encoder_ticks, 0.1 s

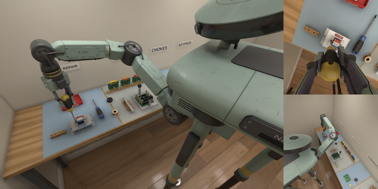R joints 7 116 -82 84 -65 100 70, 639 337 203, 0 0 -100, 19 -98 0, 30. Torso joints 593. Base. Camera 66 419 637, 53 -56 -64, -71 -70 3
2129,3364,1115,3001,1309,3184,2843,30,593,0,0,2048

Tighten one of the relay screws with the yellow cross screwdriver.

2129,3372,1102,3003,1312,3173,3159,0,594,0,0,2048
